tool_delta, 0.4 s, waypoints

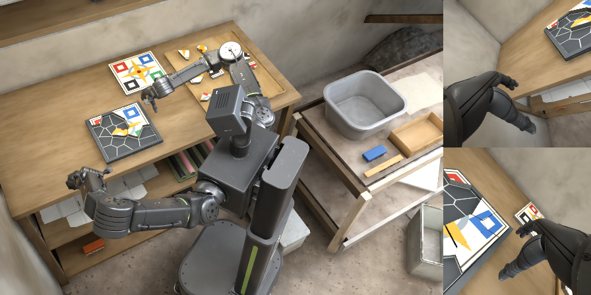R -225 1424 1273, 0 100 0, -63 0 77, 78, tips 13 -6 105, 20 85 106, 6 85 105, -8 34 56, -18 33 50. L -415 1381 822, 1 100 1, 78 0 -63, 79, tips 13 7 104, 20 -85 106, 5 -85 105, -8 -34 55, -18 -33 50. Base. Camera 1492, 5 80 59, 100 -6 0

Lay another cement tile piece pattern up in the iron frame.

R340523501501499537501t500500500i500500500m500500500r500500500l500500500 L500500500500500500499t500501500i500501500m500500500r500500500l499500499
